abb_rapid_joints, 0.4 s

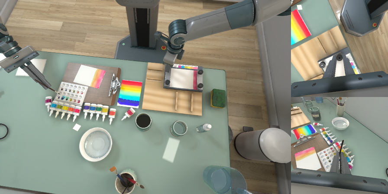R joints 99 72 -99 108 -79 46 -13, 653 -340 141, 48 48 -73, 71 -70 0, 5. L joints 115 45 -122 133 -86 69 155, 449 215 59, -1 0 -100, -95 30 1, 25. Torso joints 555. Base. Camera 863 145 770, -31 -5 -95, -12 99 -1
T_ROB_R: MoveAbsJ [98.9,71.7,-99.3,108.1,-79.2,46.0,-12.9], vmax, fine, tool0;
T_ROB_R: g_MoveTo 4.6;
T_ROB_L: MoveAbsJ [114.7,44.8,-121.7,132.6,-85.9,68.6,154.5], vmax, fine, tool0;
T_ROB_L: g_MoveTo 24.7;
Set_torso [555.5];
Set_base [0.0,0.0,0.0];

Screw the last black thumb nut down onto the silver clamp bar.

T_ROB_R: MoveAbsJ [98.8,71.7,-99.3,108.0,-79.2,46.0,-12.9], vmax, fine, tool0;
T_ROB_R: g_MoveTo 0.0;
T_ROB_L: MoveAbsJ [114.5,44.8,-121.6,132.6,-86.2,68.6,154.6], vmax, fine, tool0;
T_ROB_L: g_MoveTo 18.8;
